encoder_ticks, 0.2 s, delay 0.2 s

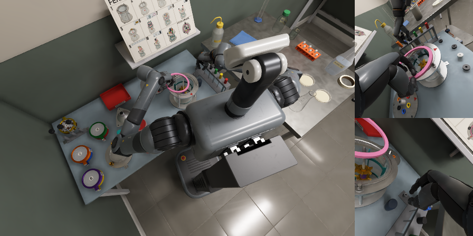R joints 23 56 -43 118 39 -56 27, 545 -156 175, 1 0 -100, 86 51 1, 1, tips 17 34 124, 25 59 125, 6 44 75, -13 40 66. L joints 13 45 -25 129 60 -75 -15, 457 113 211, -2 0 -100, -40 92 1, 0, tips 17 -36 108, 25 -55 110, 6 -45 63, -14 -43 56. Torso joints 782. Base. Camera -102 236 1043, 38 -12 -92, -34 -94 -2
2306,2689,1563,3393,2493,1408,2361,1,17,34,124,25,59,125,6,44,75,-13,40,66,2192,2561,1762,3516,2736,1190,1876,0,17,-36,108,25,-55,110,6,-45,63,-14,-43,56,782,0,0,2048

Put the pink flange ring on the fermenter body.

2306,2689,1564,3394,2493,1407,2362,2,17,33,124,25,59,125,6,44,75,-13,40,67,2220,2504,1685,3510,2605,1197,1996,0,23,-63,89,23,-29,86,6,-44,64,-13,-43,56,782,0,0,2048
